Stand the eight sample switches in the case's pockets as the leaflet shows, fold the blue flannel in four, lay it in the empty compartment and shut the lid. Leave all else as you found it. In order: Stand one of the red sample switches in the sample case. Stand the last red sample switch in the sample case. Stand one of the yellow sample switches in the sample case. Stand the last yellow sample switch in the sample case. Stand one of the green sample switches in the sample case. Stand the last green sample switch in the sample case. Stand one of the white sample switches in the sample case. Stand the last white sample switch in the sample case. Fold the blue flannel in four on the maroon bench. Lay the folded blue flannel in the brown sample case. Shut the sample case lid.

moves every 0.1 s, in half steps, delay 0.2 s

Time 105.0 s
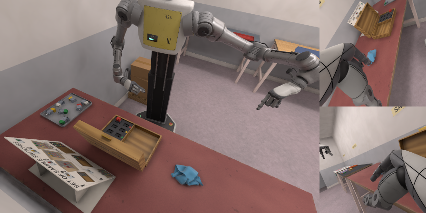C545 R482670459592537485502460409021t514525634i516576636m507547580r489544571e422634570 L649622381502600491597500524073t509510633i517389635m506453580r489457571e656588471

B489459430
B488455424
B488454421
B487452418
B487452417
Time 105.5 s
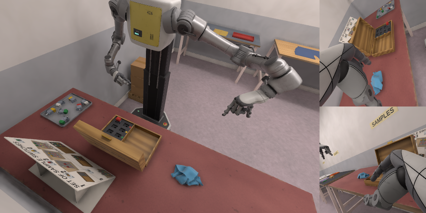C545 R450671481585537463479460411021t514525634i516576636m507547580r489544571e421634603 L592622364500600490600500499073t509510633i517389635m506453580r489457571e623588449

B487453419
B488454422
B489457427
B490461433
B491466441
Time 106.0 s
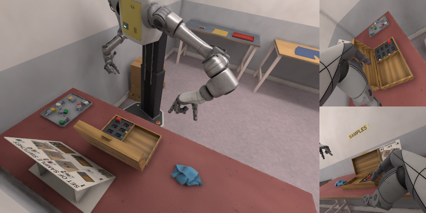C545 R424671515571537440454460421021t514525634i516576636m507547580r489544571e430634640 L526622362498600491596500471073t509510633i517389635m506453580r489457571e580588435

B493470450
B495476460
B496483472
B498491483
hold
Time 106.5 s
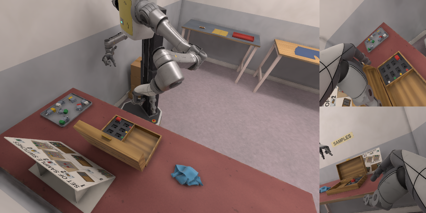C545 R413671538560537429442459430021t514525634i516576636m507547580r489544571e440634660 L488621370496600491589499455073t509510633i517389635m506453580r489457571e553588433

hold
hold
hold
hold
E501500
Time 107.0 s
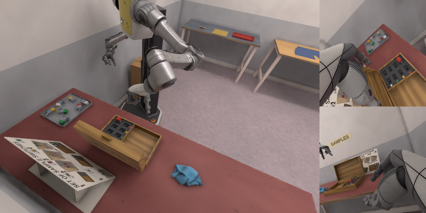C545 R413670539559537428441460430021t514525634i516576636m507547580r489544571e441634661 L486622370496600492589500454073t509510633i517389635m506453580r489457571e552588432

E514500
E541498
E576497
E607495
E626495
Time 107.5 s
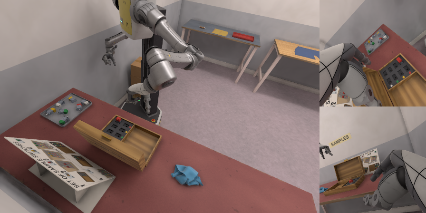C545 R413671539559537428441460430021t514525634i516576636m507547580r489544571e441634661 L486622370496600491589500454073t509510633i517389635m506453580r489457571e552588432

E628495
E612496
E580497
hold
L501498502
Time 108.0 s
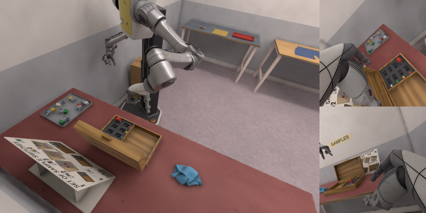C545 R412670539559537428441460430021t514525634i516576636m507547580r489544571e441634661 L486622370496600491589500454073t509510633i517389635m506453580r489457571e552588432

hold
hold
hold
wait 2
L457520534500492500500t501495501i500503501
L416540565502484499500t501491501i499507501
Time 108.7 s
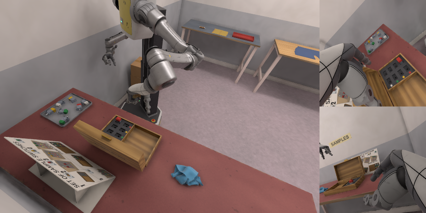C545 R412670539559537428441460430021t514525634i516576636m507547580r489544571e441634661 L486622370496600491589500454073t509510633i517389635m506453580r489457571e552588432

L396550581502482499500t502489500i500510500
L395550583501482502500t502490500i500510500
L393550584501482502500t502490500i500509500
L394550581501482502500t502490500i500509500
L394550581501482502500t502490500i500510499
